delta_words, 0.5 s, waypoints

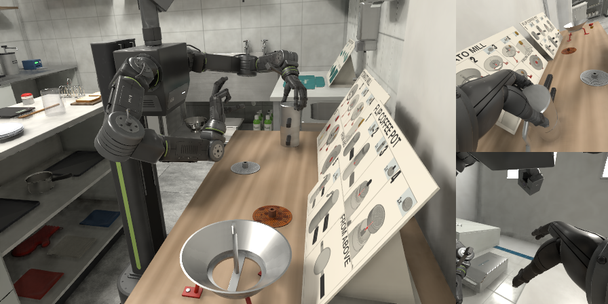R 3 227 1052, 77 -38 51, -51 -84 15, 81, tips 13 -11 103, 20 90 104, 5 89 105, -8 34 56, -18 32 49. L 205 313 1180, -26 92 -28, -48 12 87, 68, tips 13 1 106, 18 -81 107, 3 -79 107, -11 -78 102, -23 -79 90. Base. Camera 461, -2 38 93, 100 6 0

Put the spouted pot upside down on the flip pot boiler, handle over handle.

R right 0 tipaway 0t500499500i500500500m500500500r500500500l500500500 L left 7 up 30 away 2 open 7t500503500i499497500m500494500r500494500l500496498 B500500500
